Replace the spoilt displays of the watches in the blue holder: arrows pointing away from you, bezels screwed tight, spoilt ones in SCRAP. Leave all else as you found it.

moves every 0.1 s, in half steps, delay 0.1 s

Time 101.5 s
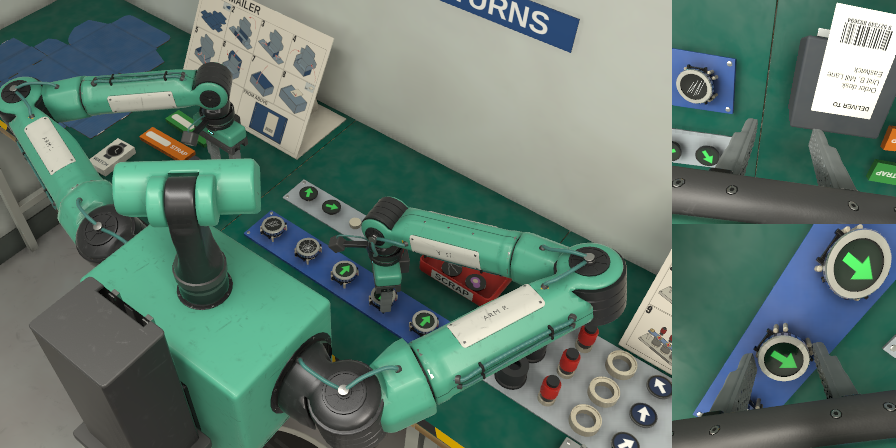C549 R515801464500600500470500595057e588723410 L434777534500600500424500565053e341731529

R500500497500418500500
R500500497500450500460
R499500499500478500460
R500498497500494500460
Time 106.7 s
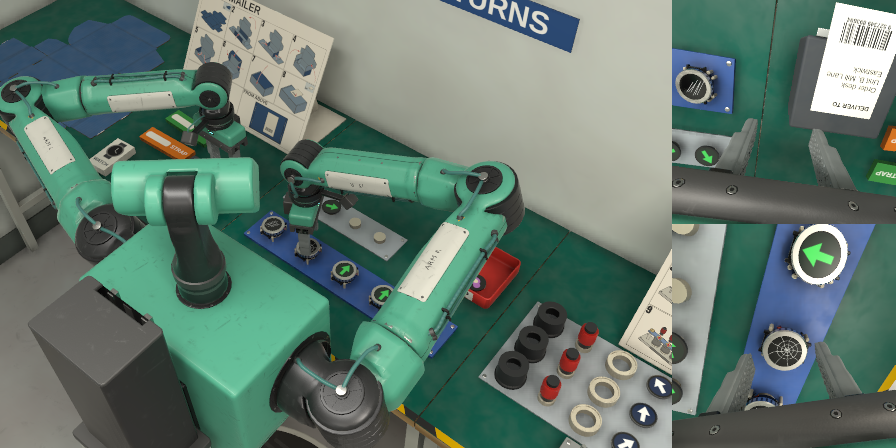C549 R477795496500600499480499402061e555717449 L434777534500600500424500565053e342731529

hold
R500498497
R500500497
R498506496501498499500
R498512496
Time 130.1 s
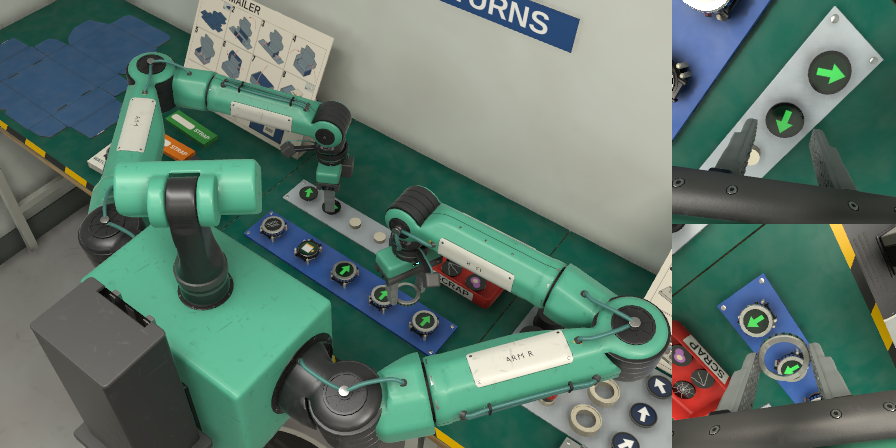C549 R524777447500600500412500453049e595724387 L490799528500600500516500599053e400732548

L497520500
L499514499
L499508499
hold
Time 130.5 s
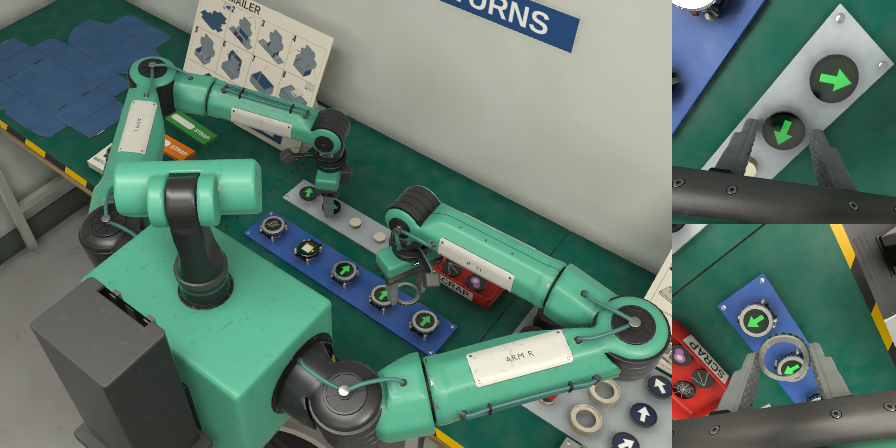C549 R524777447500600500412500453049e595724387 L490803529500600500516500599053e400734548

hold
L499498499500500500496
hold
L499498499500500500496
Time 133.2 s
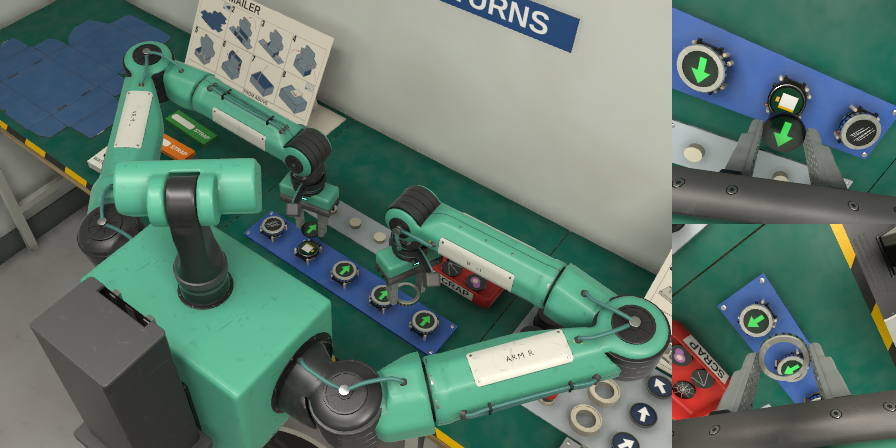C549 R524777447500600500412500453049e595723387 L480790500500600501411500546042e401724547

L497506497
L496514493
L493522487
L491526483
L491528483
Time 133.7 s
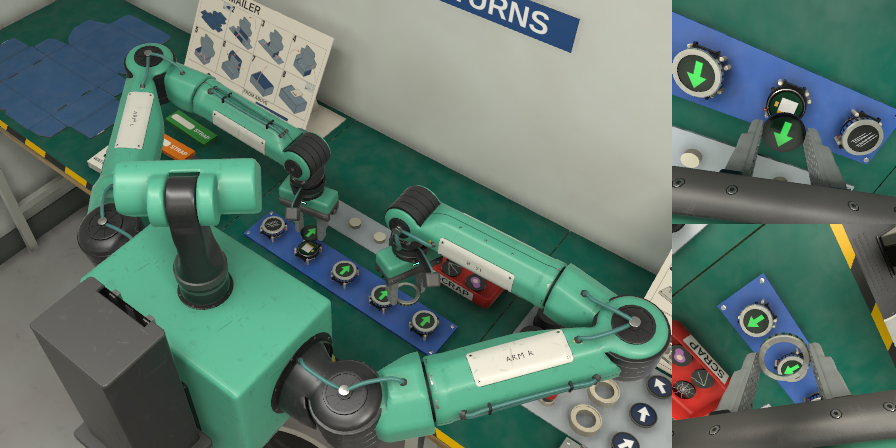C549 R524777447500600500412500453049e595723387 L479793499500600501411500546042e402727547

L493526487
L496520493
L497514497
L499510499
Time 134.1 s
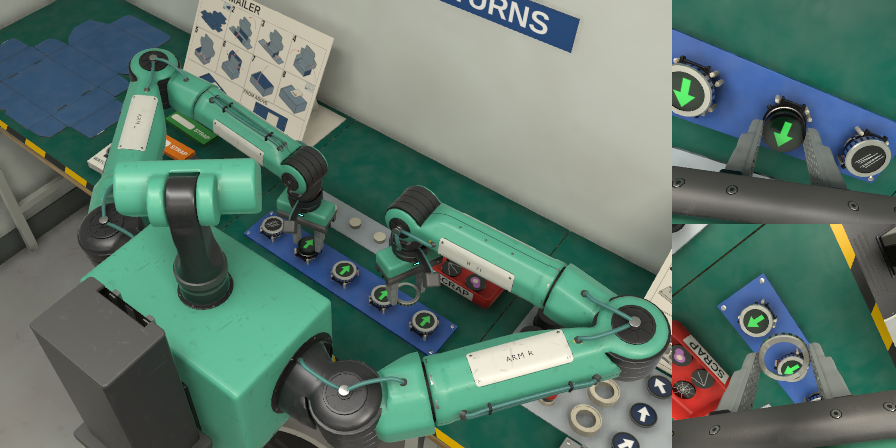C549 R524777447500600500412500453049e595723387 L478799497500600501411500546042e402729547

L499508499e504500498
hold
hold
hold
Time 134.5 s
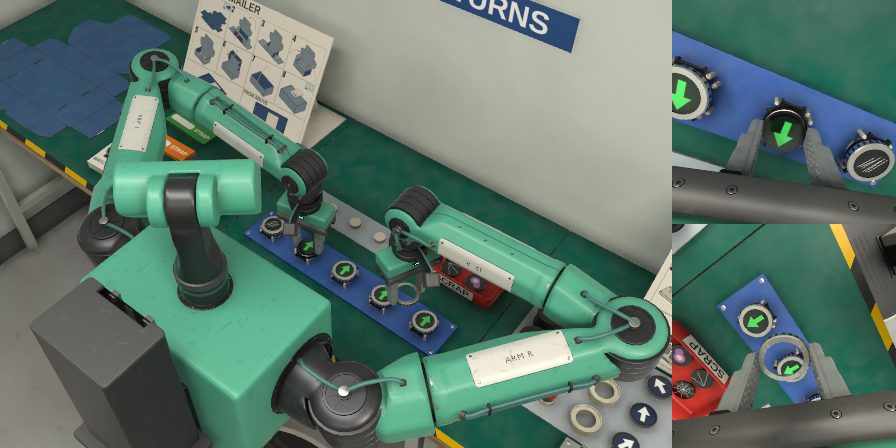C549 R524777447500600500412500453049e595724387 L478800497500600501411500546042e402729547

L499498499
hold
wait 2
L499498499500500500511
hold
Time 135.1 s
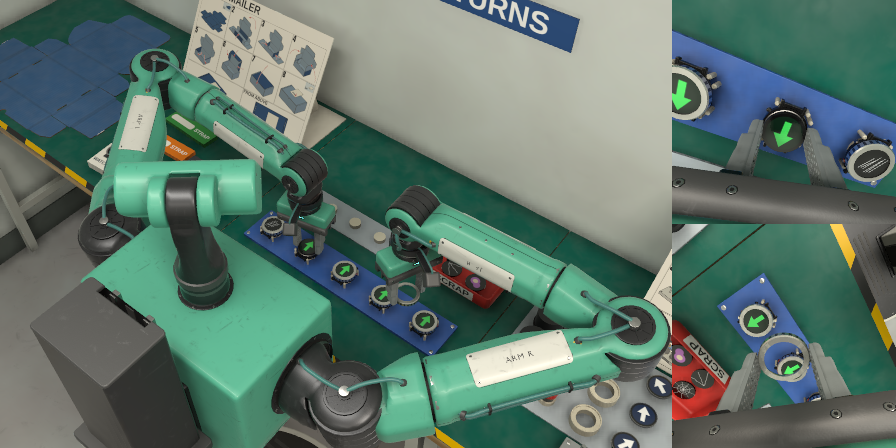C549 R524777447500600500412500453049e595724387 L478800497500600501411500546042e402729547

hold
hold
R496498502
R486498512500498500500 L499492499
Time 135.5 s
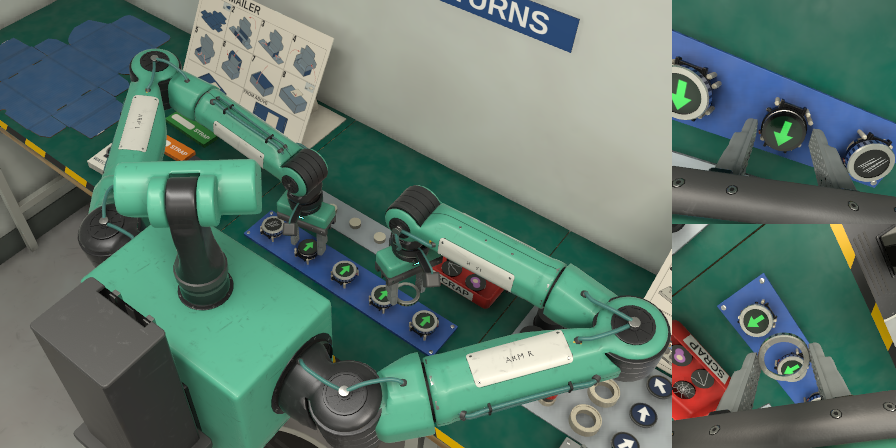C549 R524777447500600500412500453049e595724387 L478800497500600501411500546053e402729547

R472498526500494500500 L496486502
R447500549501492499500 L485476510
R428500570503490500500e465490610 L469464523500504500500
R417498578500488500500e452486620 L442448547499506499500
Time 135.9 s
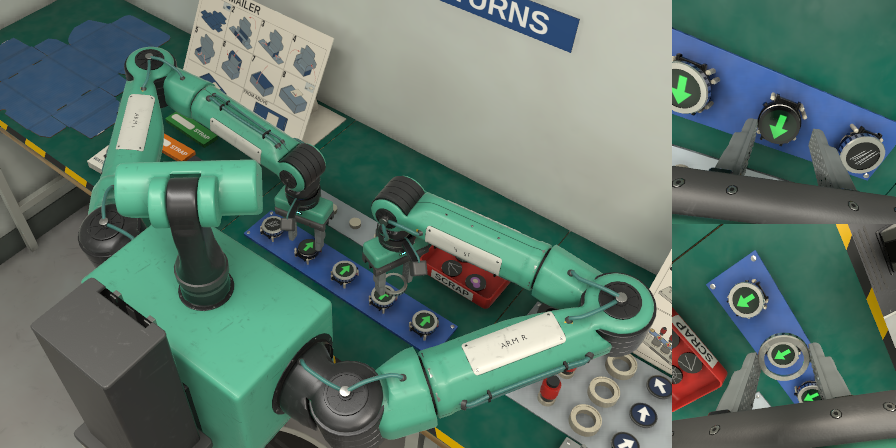C549 R515777457500600500414500449049e590722403 L475795499500600501412500547053e397727547

R417498578500486500500e446492614 L418436566500508500500
R417502578501486501500e439498608 L407428572500508500500
R419506580503486500500 L408430573500510500500
R421514580503488500500 L410450574500510500500
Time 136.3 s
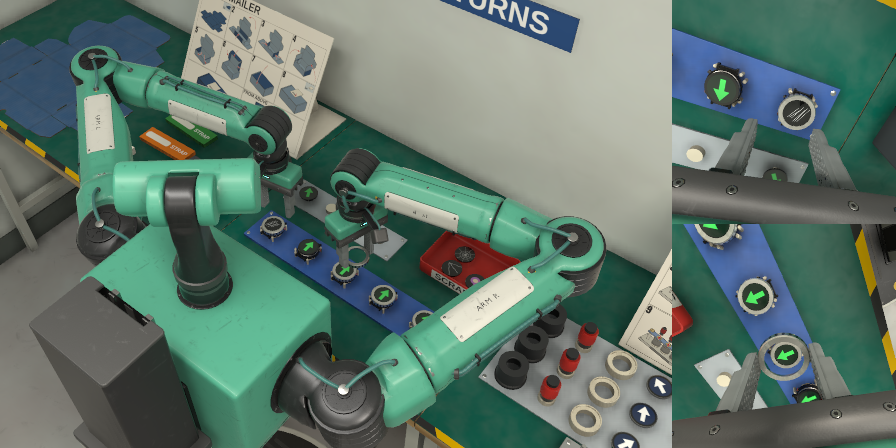C549 R497778474500600499420500440049e577721427 L458781514501600500415501552053e369725542

R421526580501488501500 L410470574500510503500
R421548580501488501500 L410484574500508503500
R427562574501486501500 L411490573501508501500
R445562552503486500500e442534555 L410496572501508501500
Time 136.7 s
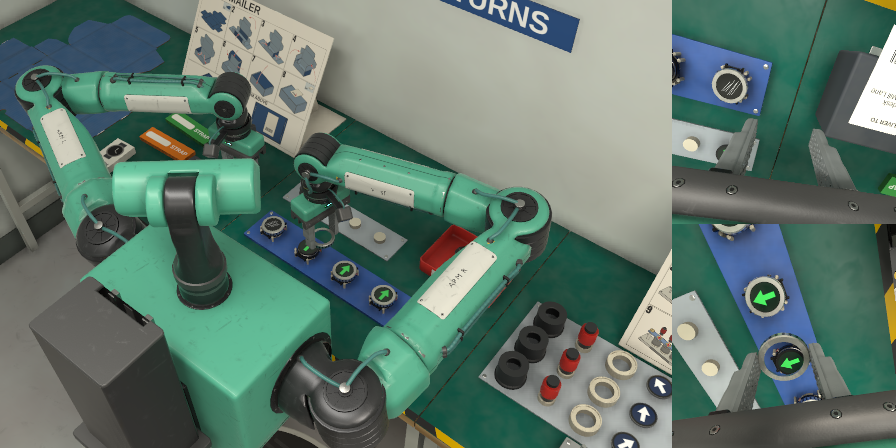C549 R481787491500600499426499433049e562727445 L438777530501600500418501558053e346731532

R467550532503488500500 L410498572501510501500
R488534513503490500500 L411498573501510501500
R499520501 L417498570501508501500
R503508497500496500500 L438498554501506501500
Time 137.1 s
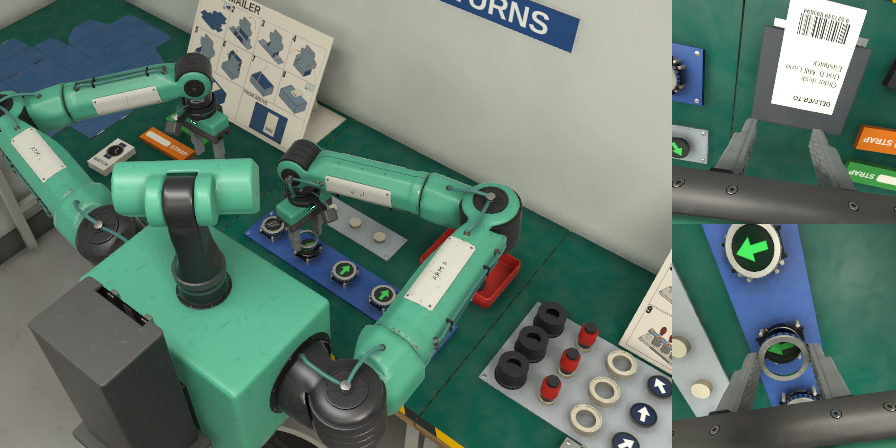C549 R476795496500600500431500428049e557731450 L420777546501600500422501563053e331736521

R501502496 L461498532501504501500
L483498512
L496498502501502501500
hold
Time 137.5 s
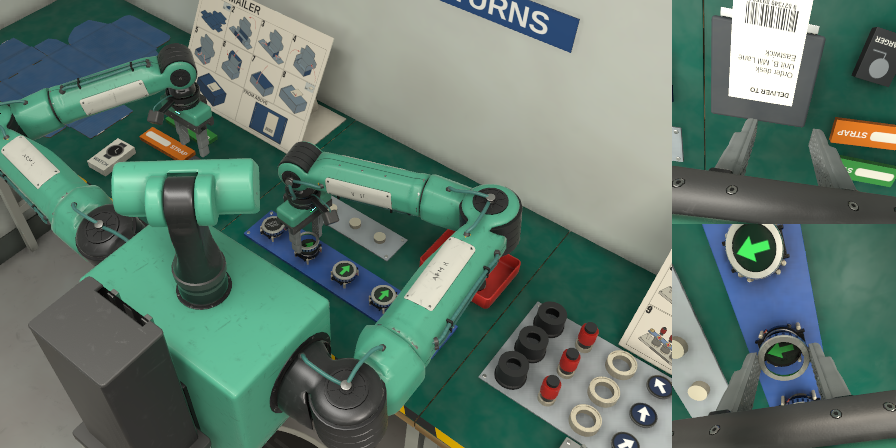C549 R476795496500600500431500427049e557731450 L414777550501600500424500565053e328738518

hold
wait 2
L503496497
hold
hold
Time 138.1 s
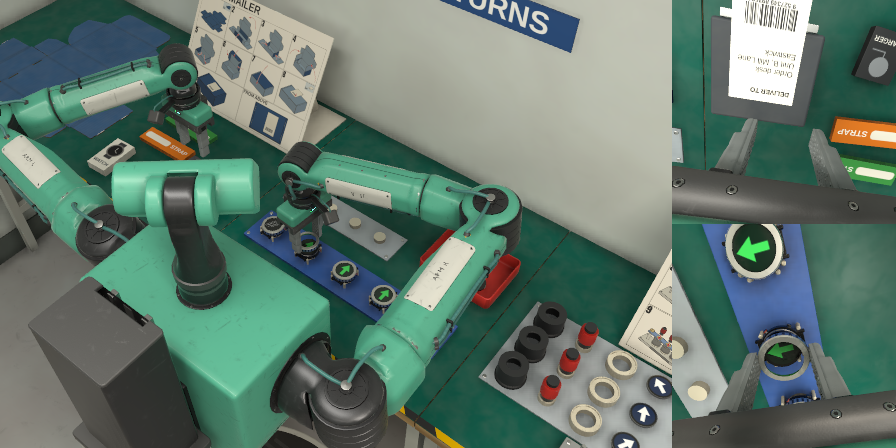C549 R476795496500600500431500427049e557731450 L415777550500600500424500565053e329737519

R501500499
R501512501
R501522501
R503522500
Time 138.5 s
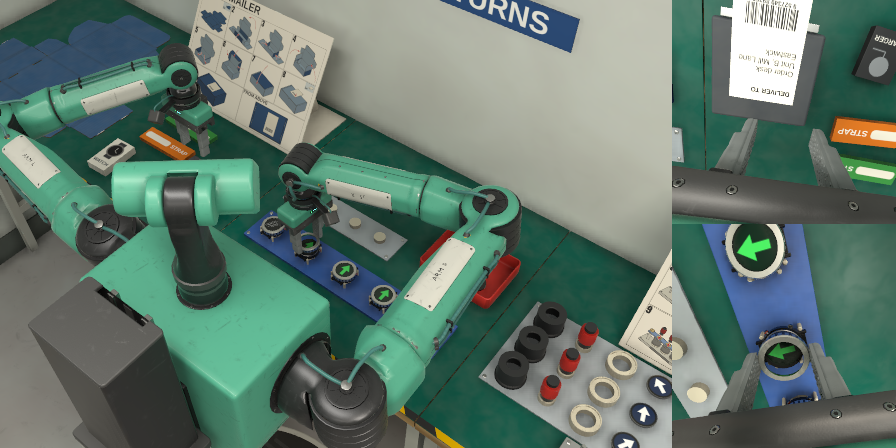C549 R477798496500600500431500427049e557733450 L415777550500600500424500565053e329737519

R501514499
R501508499
R500506497500502500500
R500502497500518500500
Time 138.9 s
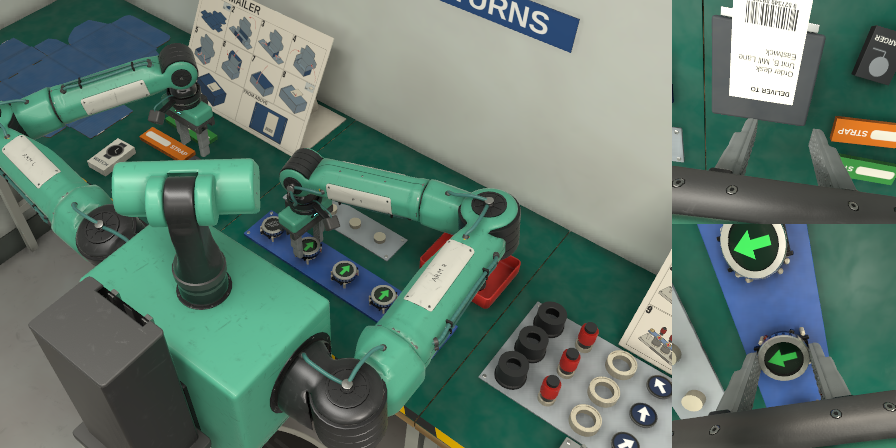C549 R477800496500600500431500428049e557734450 L415777550500600500424500565053e329737519

R500502497500542500500
R500502497500576500500
R500502497500604500500
R500502497500618500500
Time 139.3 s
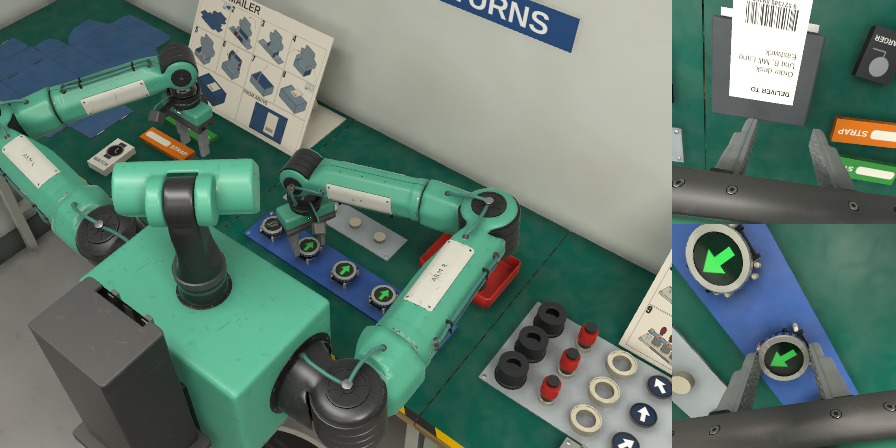C549 R477800496500600500405500469049e557734450 L415777550500600500424500565053e329737519

R498502496500622500500e500494500
R498502496500622500500
R498502496500622500500
R500502497500622500500
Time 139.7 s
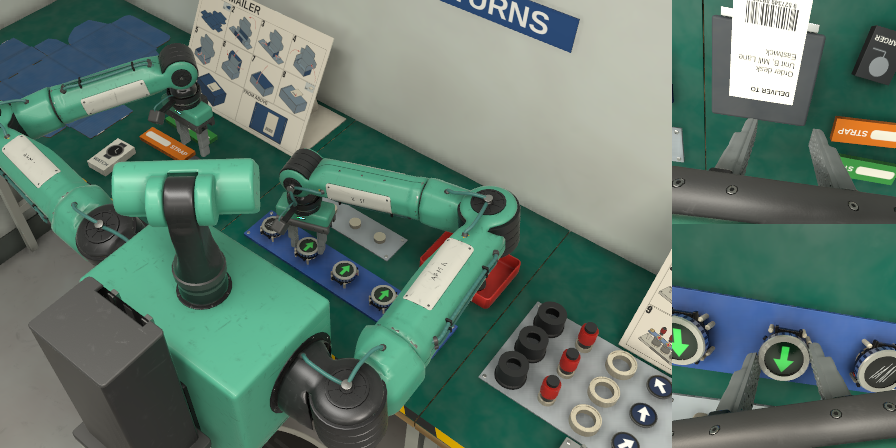C549 R477800496500600500416500554049e557732450 L415777550500600500424500565053e329737519

R500502497500622500500
R500502497500624500500
R500502497501624499500e494492503
R500502497501622499500
